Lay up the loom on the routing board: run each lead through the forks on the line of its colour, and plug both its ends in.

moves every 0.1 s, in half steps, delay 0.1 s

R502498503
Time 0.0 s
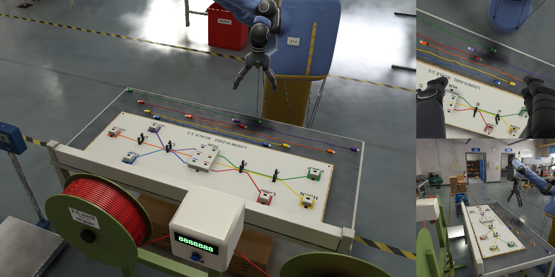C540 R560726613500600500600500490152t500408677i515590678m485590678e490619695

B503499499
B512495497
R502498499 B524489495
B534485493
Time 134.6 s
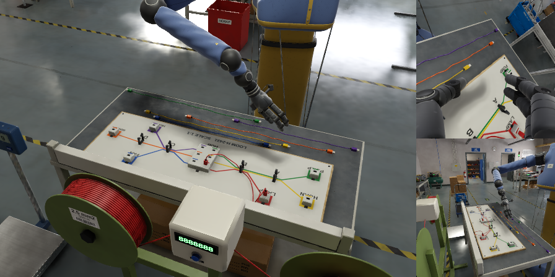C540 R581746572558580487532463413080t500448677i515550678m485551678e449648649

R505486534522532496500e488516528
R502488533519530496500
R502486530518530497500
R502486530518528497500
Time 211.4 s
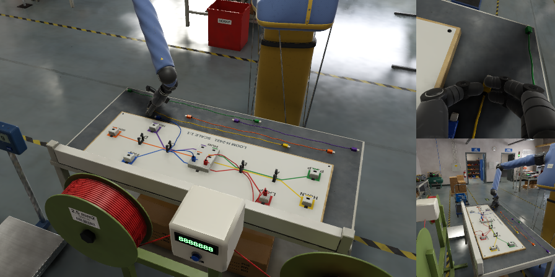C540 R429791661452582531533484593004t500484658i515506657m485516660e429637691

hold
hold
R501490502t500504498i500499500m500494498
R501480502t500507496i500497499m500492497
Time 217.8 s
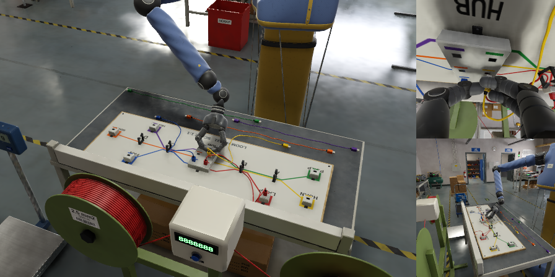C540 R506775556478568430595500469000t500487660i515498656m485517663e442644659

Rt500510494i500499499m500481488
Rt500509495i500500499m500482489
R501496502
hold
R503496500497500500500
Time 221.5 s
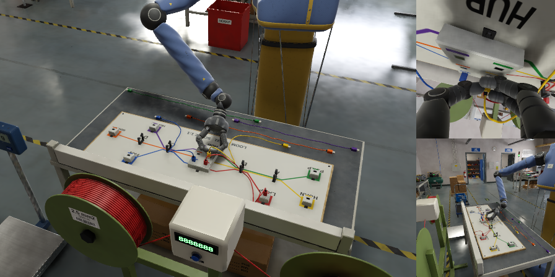C540 R506776555474551418596516479000t500487661i515498656m485516662e446660663

R500498500507514490500
R500498500505516494500
R504498502500522503500
R509500506497524512500e537524449
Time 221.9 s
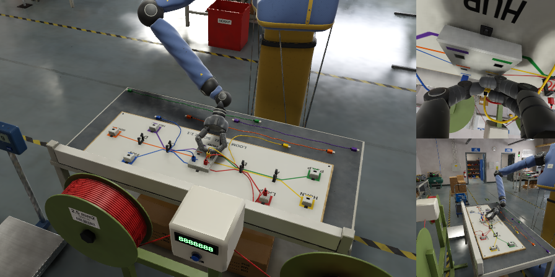C540 R505776555471557423595511472000t500487661i515498656m485516662e444659665

R514500505495512514500e539506435
R511500505492496513500e528498450
R508500504492486513500e518508474
R505500504492482513500e509518496
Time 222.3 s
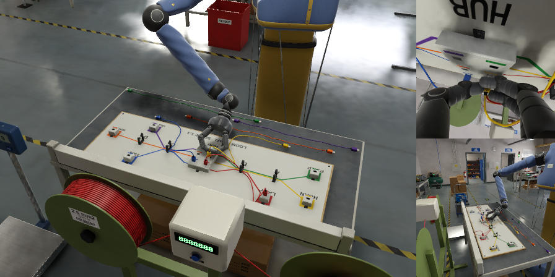C540 R506776556461552424592517464000t500487661i515498656m485516662e451660654

R500500500492478503500e486512532
R496500501494476495500e465504565
R497500502495492494500e480520554
R501500504498514497500
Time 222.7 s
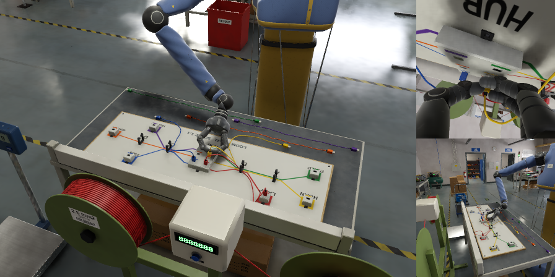C540 R506776556472547416596518478000t500487661i515498656m485516662e448662659

R504500502500516500500
R504500499
R503500500498502501500
hold
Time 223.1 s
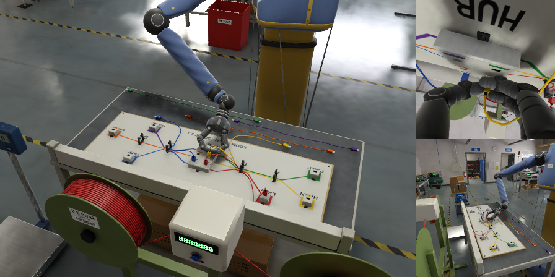C540 R506776556466547418594517471000t500487661i515498656m485516662e450666661

hold
R502498503510500497500
R504498505520500493500
R505496506523500491500e463486564
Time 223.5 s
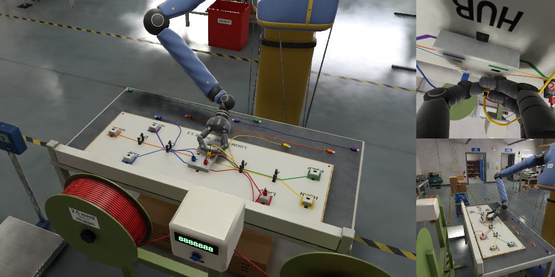C540 R506776556466549420594516471000t500487661i515498656m485516662e449666662

R503494508520498490500t500519487i500494495m500475484e467502571
R501496509509496491500t500516490i500496497m500478486e478502551
R501498509498494494500t500515490
R507498507498500504500
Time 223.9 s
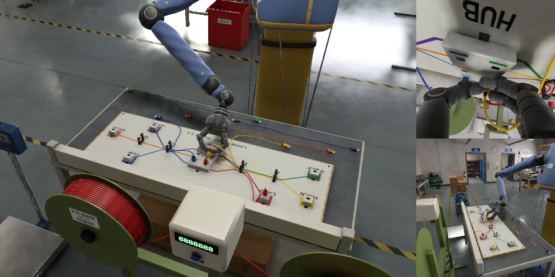C540 R507777557470560426595514473000t500487661i515498657m485516662e443665672

R510498503503508510500t500517489i500495496m500477486
R508498497505506504500t500519487i500493495m500475485
R499496496505498496500t500520486i500493494m500475484
R494496499504496495500
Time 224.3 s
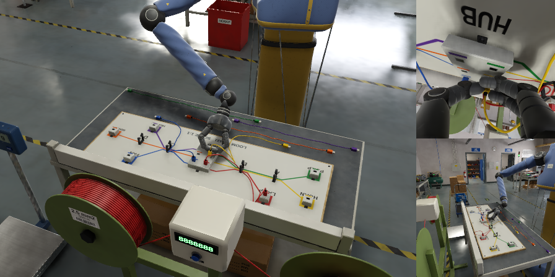C540 R507777558467560427594517471000t500486661i515498657m485516662e444666671

R497498500
hold
hold
R500500497494492502500
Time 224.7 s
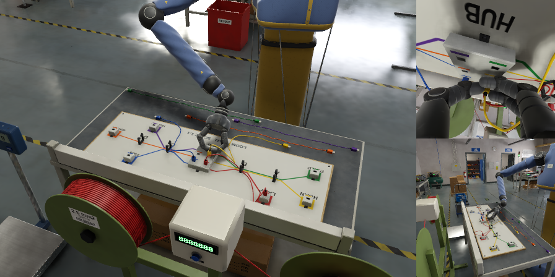C540 R507776557469562428595515473000t500487661i515498657m485516662e443665674

R498498494490486503500
R497498492488484504500
R497498492488486504500
R498496497493498500500
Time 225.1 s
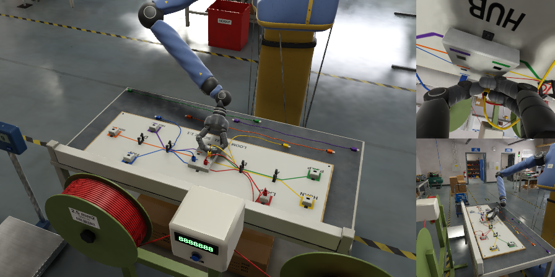C540 R506776556475558422597515480000t500487661i515498657m485516662e443664673

R499496498499510496500
R500496500503516493500t500517488i500495496m500477486
R500494500503518493500t500514491i500498498m500480488
R504496502500522503500t500510493i500500499m500482490
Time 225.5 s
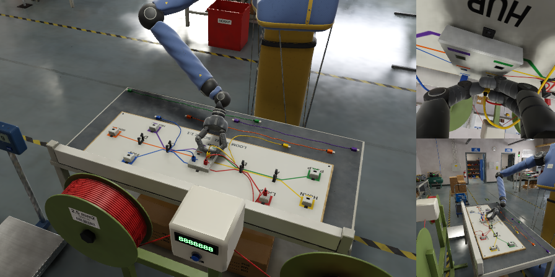C540 R505776555473557422596512475000t500486661i515498657m485516662e443665673

R511496505495524514500t500510494i500501500e539526442
R514500505493512515500t500511493i500499499e537512436
R510498503492494513500t500513492i500498498m500481489
R505498504492486513500t500515490i500496497m500480488
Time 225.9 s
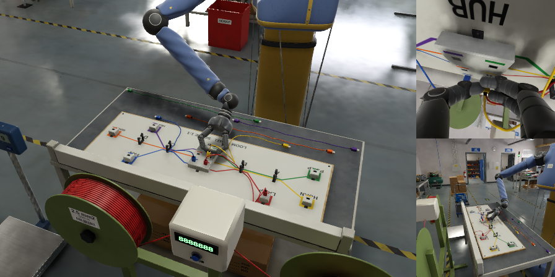C540 R506776556460554426591516463000t500486661i515499657m485516662e449669664

R504498505491484511500
R501496502492478503500
R497498500494476495500t500513491i500498498m500481489
R498498501495496494500t500511493i500499499m500482490
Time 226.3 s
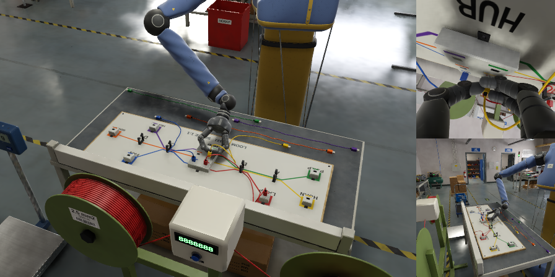C540 R507776556468547418594520474000t500486661i515498657m485516662e449666661

R502500503498516497500t500513491i500498498m500481489e513516488
R507500503500516500500t500515490i500496497m500480488
Rt500513491i500498498m500481489
Rt500513492
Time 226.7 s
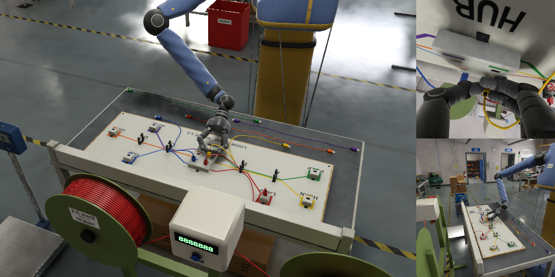C540 R506777556466547418594517471000t500486661i515498657m485516662e450667661

Rt500510494i500500499m500483491
hold
hold
R504496502509500496500
